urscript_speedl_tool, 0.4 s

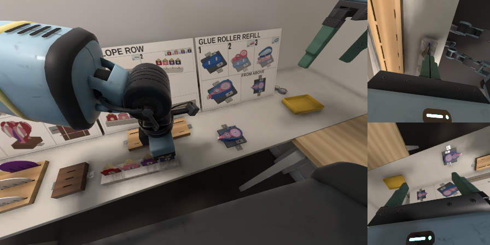R 327 123 287, 0 100 0, -97 0 -23, 110. L -53 331 162, 1 100 0, 26 0 -97, 1. Base. Camera 1225, 0 77 63, 100 0 0

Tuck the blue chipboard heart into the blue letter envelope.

speedl(in_tool([0.000, 0.000, 0.000, 0.00, 0.00, 0.00]), a=5) # right
rq_move(0) # right
speedl(in_tool([0.002, -0.006, 0.010, 0.00, -0.02, 0.04]), a=5) # left
rq_move(254) # left
set_base([0.000, 0.000, 0.000])
